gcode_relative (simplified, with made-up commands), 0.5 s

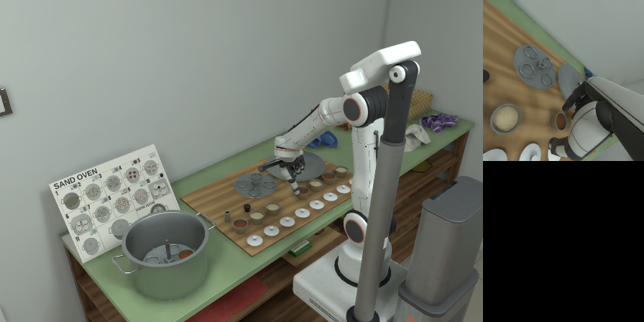R 522 -162 106, -18 -27 -95, 86 -51 -1, 44, tips 21 21 177, 21 112 178, 9 62 105, -14 57 93, -31 55 84. Base. Camera -504 925 1110, 67 -54 -51, -64 -77 -2

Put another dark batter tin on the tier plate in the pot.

G91 G1 X3.6 Y-56.7 Z-13.8 A0.0 B0.0 C0.0 S44.9
